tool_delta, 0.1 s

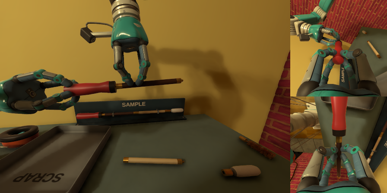R -27 21 239, 10 99 -6, 60 -1 80, 13, tips 0 -11 122, 15 0 123, 0 15 123, -13 0 123. L -169 40 215, 99 -7 15, 17 39 -91, 21, tips 0 14 121, 15 0 121, 0 -20 122, -19 0 122. Base. Camera 1092, 0 24 97, 100 0 0

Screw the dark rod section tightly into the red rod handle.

R498502500499499499531t500477501i518500499m500518499r480500500 L500499497500500499485t498482489i468490474m493544457r543494455
